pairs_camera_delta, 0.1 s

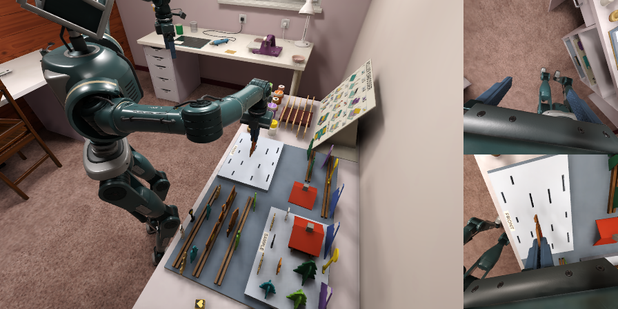R 89 -64 882, 0 71 70, 94 25 -25, 3. L -282 -477 1037, 0 70 71, 41 65 -64, 110. Base. Camera 1601, 0 -71 -71

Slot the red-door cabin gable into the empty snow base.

R: position x=+11 y=-26 z=+45 rotation rx=+0.4 ry=+0.6 rz=+0.2 grip=-3 | L: position x=+0 y=+0 z=+0 rotation rx=-0.1 ry=+0.0 rz=+0.0 | base forward=+0 left=+0 turn_left=+0.0
